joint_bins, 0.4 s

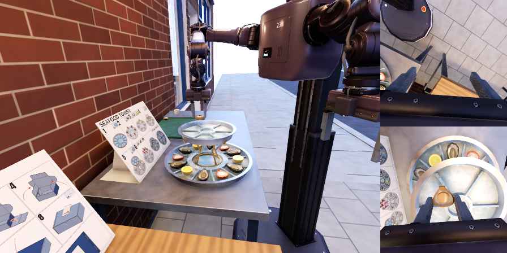R joints 102 35 -114 113 -71 2 99, 414 -126 231, 0 -1 -100, -92 39 0, 43. L joints 26 134 -55 143 -47 9 117, 213 413 277, 0 0 -100, 0 100 0, 110. Torso joints 846. Base. Camera 663 727 482, -22 -92 -33, -97 25 -5

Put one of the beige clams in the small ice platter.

127 61 132 85 134 145 163 85 128 128 128 128 128 127 128 255 129 128 128 128
